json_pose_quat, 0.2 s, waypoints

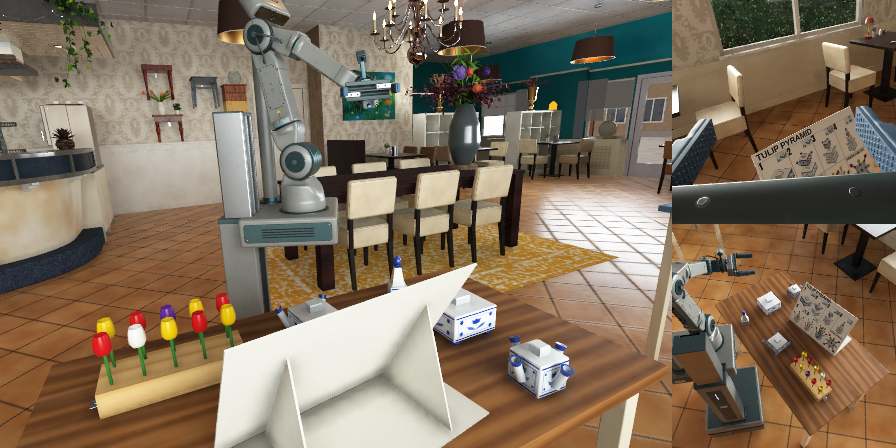R 264 -292 575, 2 -100 -8, -100 -2 -4, 110. Base. Camera 185 -1215 487, -2 97 -24, 100 1 -4
{"arm": {"position": [0.264, -0.292, 0.575], "rotation": [0.466, 0.515, -0.524, 0.493], "gripper": 0.110}, "base": [0.000, 0.000, 0.000]}

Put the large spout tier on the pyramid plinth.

{"arm": {"position": [0.268, -0.302, 0.554], "rotation": [0.464, 0.545, -0.522, 0.464]}}
